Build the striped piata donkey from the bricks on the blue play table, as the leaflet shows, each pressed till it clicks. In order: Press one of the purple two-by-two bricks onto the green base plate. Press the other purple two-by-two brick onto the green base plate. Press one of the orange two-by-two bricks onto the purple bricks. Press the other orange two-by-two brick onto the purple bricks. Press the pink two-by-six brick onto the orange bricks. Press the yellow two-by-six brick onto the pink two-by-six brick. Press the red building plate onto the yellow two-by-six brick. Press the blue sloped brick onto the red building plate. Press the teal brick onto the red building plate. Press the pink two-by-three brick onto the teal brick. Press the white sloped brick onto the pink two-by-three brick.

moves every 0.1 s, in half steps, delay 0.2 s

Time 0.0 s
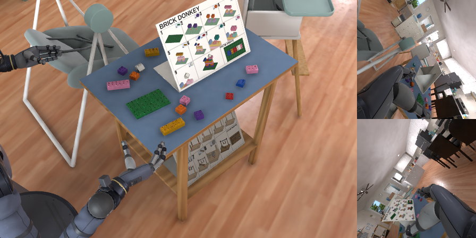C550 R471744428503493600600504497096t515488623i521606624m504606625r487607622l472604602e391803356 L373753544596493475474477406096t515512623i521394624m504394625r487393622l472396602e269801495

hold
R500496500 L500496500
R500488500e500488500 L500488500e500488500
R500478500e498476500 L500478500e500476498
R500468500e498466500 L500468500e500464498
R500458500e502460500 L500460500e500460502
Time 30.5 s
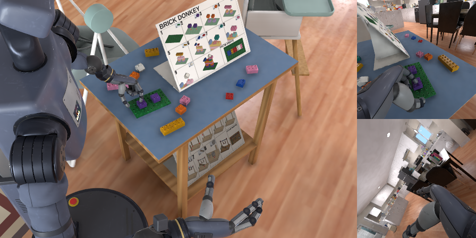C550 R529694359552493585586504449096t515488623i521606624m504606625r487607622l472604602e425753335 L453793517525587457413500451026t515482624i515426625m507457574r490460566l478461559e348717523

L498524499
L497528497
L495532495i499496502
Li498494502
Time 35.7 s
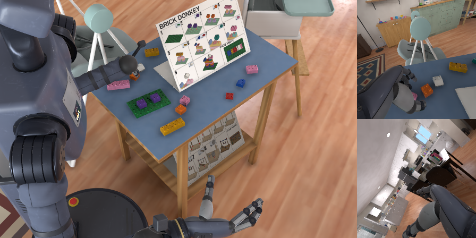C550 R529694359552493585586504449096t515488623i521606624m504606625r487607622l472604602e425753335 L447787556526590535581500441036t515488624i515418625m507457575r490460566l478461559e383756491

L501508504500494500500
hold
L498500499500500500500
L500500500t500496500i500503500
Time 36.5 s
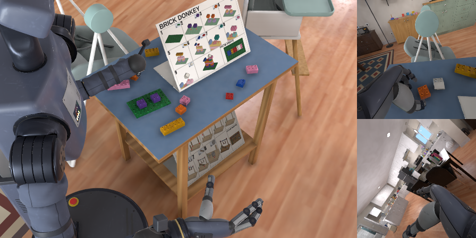C550 R529694359552493585586504449096t515488623i521606624m504606625r487607622l472604602e425753335 L448792559520591537588500452032t515485624i515420625m507457575r490460566l478461559e390759491

L504520509i500505500
L504514507t500496500i500505500
L503508503t500496500i500505500
Lt500496500i500505500
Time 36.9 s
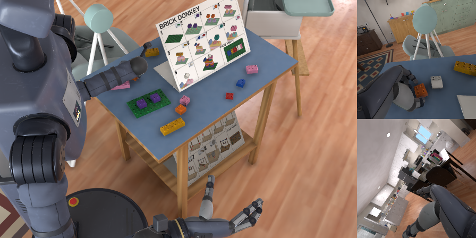C550 R529694359552493585586504449096t515488623i521606624m504606625r487607622l472604602e425753335 L449797561520591537588500452023t515480625i515427625m507457575r490460566l478461559e392759492

Lt500495500i500505500
Lt500495500i500505500
Lt500496499i500505499
Lt501483495i502518494m500500498r500500498l501500498
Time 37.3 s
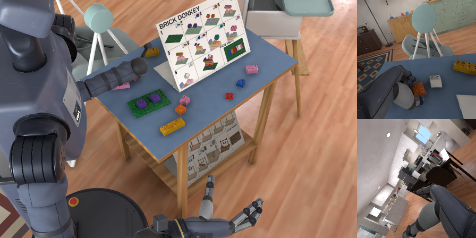C550 R529694359552493585586504449096t515488623i521606624m504606625r487607622l472604602e425753335 L449798562520591537588500452017t515476625i515432626m507457574r490460566l478461559e392759492

Lt503470489i505529488m500500497r500500497
Lt503465486i506533485m500500497l501500497
Lt503465486m500500497r500500497
L500486500i505533485m500500497r500500497l501500498
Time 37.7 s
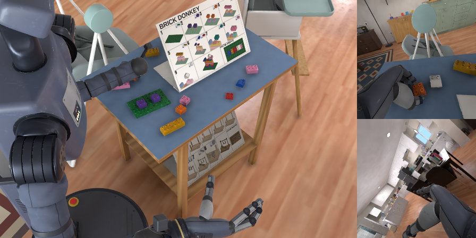C550 R529694359552493585586504449096t515488623i521606624m504606625r487607622l472604602e425753335 L449798562520591537588500452014t515474624i516434625m507457572r490460564l479461558e392759492

L501470498500502500500t505466486m500500497l500500498
L511456485500508500500m500500497r500500497l500500498e491498506
L521450470500516500500
L533452452500524500500m500500497r500499497l500499498
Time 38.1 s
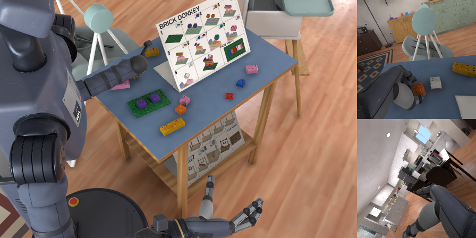C550 R529694359552493585586504449096t515488623i521606624m504606625r487607622l472604602e425753335 L449794561521591536587500451013t514474624i516434625m507457569r490460561l479461555e392759492

L544462437500530500500
L548474432500532500500m500500497r500499498l500499498e492498492
L550482431500532500500e493498496
L550490429500534500500e496500493
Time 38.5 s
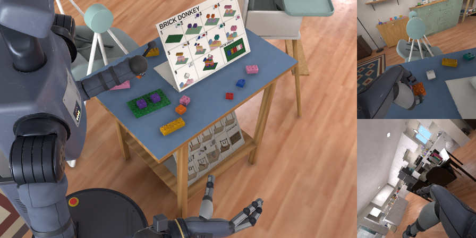C550 R529694359552493585586504449096t515488623i521606624m504606625r487607622l472604602e425753335 L457784550527591532576500435013t515474624i516434625m507457566r490459558l479460553e390759491

L551500427500534500500m500499499r500499499l500499499e498502490
L547510434500528498500e502502491
L541520444500522498500
L527528462500516500500m500499499r499499499
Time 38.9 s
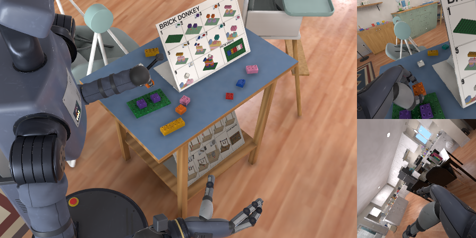C550 R529694359552493585586505449096t515488623i521606624m504606625r487607622l472604602e425753335 L468783534534591525558501419014t515474624i516434625m507456564r490459557l478459551e389759490

L514530482500510500500e494498510
L503522495e492496518
hold
hold
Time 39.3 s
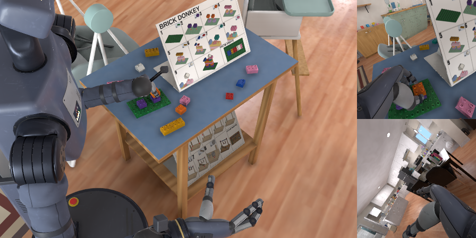C550 R529694359552493585586505449096t515488623i521606624m504606625r487607622l472604602e425753335 L473789527536591522550501413014t515474624i515434625m507455563r490458556l478458551e389759489

hold
L500502502498500499500
L499506502
L499508502e496498509
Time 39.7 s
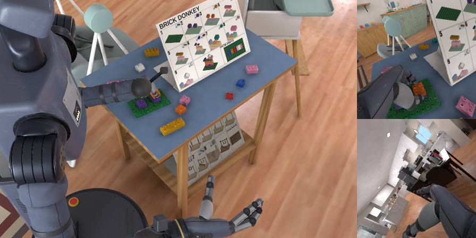C550 R529694359552493585586504449096t515488623i521606624m504606625r487607622l472604602e425753335 L473789527536591521550500413014t515474624i515434625m507455563r490458556l478458551e389758490

L498508500e498498517
L500506500e499498521
L500508500e499498519
L500512500e499498511
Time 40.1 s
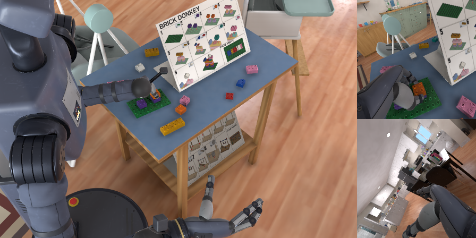C550 R529694359552493585586505449096t515488623i521606624m504606625r487607622l472604602e425753335 L473791527537591520550499413014t515474624i515434625m507455563r490458556l478458551e388758492

L500518500e499498504
L500522500e498498507
L500524500e499498513
L500524500e501498518
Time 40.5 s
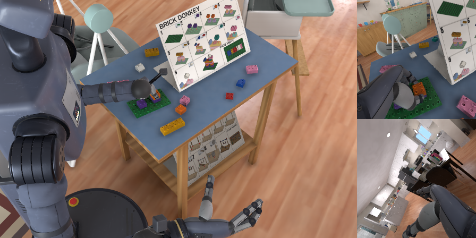C550 R529694359552493585586504449096t515488623i521606624m504606625r487607622l472604602e425753335 L473792527537590521550499413014t516474624i516434625m507455563r490458556l478458551e388758495

L500520502e501498518
L500510502e503500512
L500502500e503500503
L500500500
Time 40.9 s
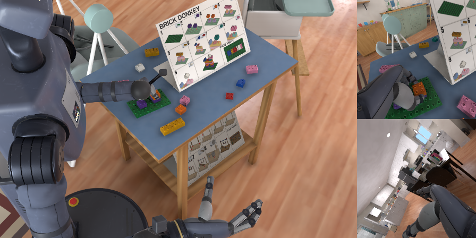C550 R529694358552493585586504449096t515488623i521606624m504606625r487607622l472604602e424753335 L473792527538590521550500413014t517474624i516434625m507455563r490458556l478458551e388757499

L500502500
hold
hold
L500502500t502473491i504525490
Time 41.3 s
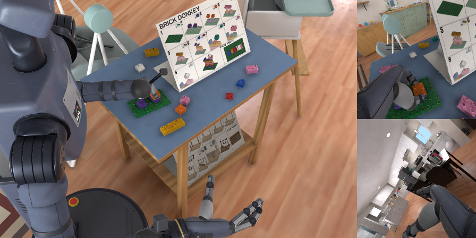C550 R529694359552493585586504449096t515488623i521606624m504606625r487607622l472604602e425753335 L473792528537591521550499413014t516474624i516434625m507455563r490458556l478458551e388757499

L500500500t501491498i501509498
Lt500501500i500499500
Lt500502500i499498500
Lt500503500i500497500
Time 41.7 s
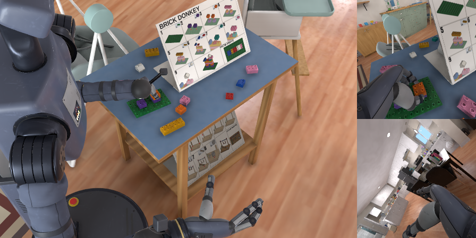C550 R529694359552493585586504449096t515488623i521606624m504606625r487607622l472604602e425753335 L473792527537591521550499413016t516475624i516433625m507455563r490458556l478458551e388757499

Lt500504500i500497500
Lt499508500i499491500m500501505r500500503l501502502
Lt499502500i499497500m500501506r500501504l501503503
L502488500t499507500i499492500m499500507r500502507l501502506
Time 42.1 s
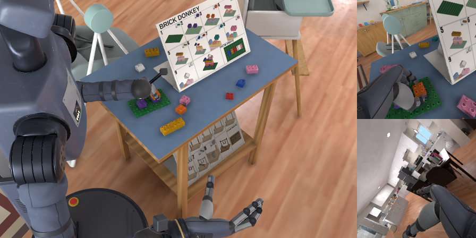C550 R529694359552493585586504449096t515488623i521606624m504606625r487607622l472604602e425753335 L473792527537591520550499413021t516479624i516430625m507455563r490458556l478458551e388757499

L502472500500498498500t500507500i500493500m499500506r500500504l500500504
L512464489504494493500t500507500m500500505r500500504l500500503
L528466472511490485500m500501504r500500502l500500502
L539474465513486480500r500500502e534512473
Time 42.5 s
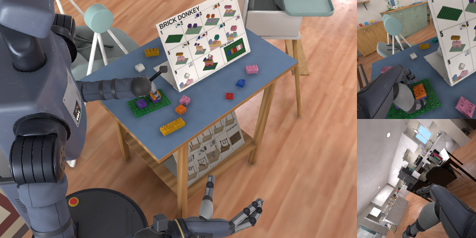C550 R529694359552493585586504449096t515488623i521606624m504606625r487607622l472604602e425753335 L473788527538590521551499414034t515487624i515420625m506456571r490459562l478461557e389757499

L541484467517486477500r500500502l501500502e532510473
L545502468517484479500e543512466
L555520463514480482500r500501501e560512453
L559532456508478490500r500501501e571510449
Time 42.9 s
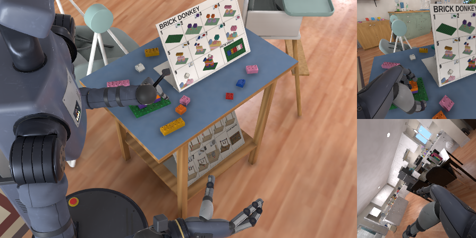C550 R529694359552493585586505449096t515488623i521606624m504606625r487607622l472604602e425753335 L482783521548581534559500419037t515489624i515418625m506457574r490459565l479461559e395759493

L553536449501480498500
L539530453500486500500
L522520465502492500500e537498482
L510510483502496500500e519498501
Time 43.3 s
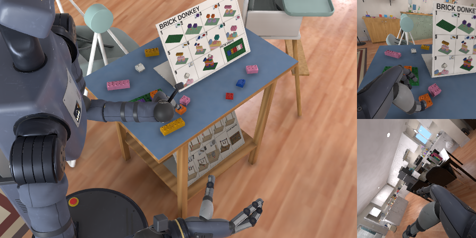C550 R529694359552493585586505449096t515488623i521606624m504606625r487607622l472604602e425753335 L493790511546576546571500429037t515489624i515418625m506457574r490460566l479461559e409761483

L503504495e507500504
hold
hold
L500502502t500499500i500501500
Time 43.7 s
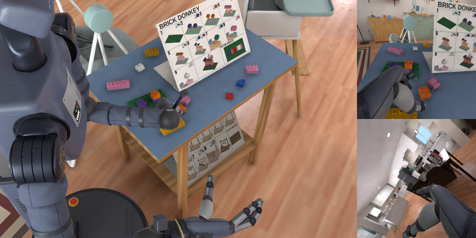C550 R529694359552493585586504449096t515488623i521606624m504606625r487607622l472604602e425753335 L495792508545575548573500431037t515489624i515418625m506457574r490460566l479461559e415761480

L506510507t500495500i500505500
L510520514
L513526517498498500500t500495500i500505500
L514524515t500496500i500505500
L513518511t500496500i500505500
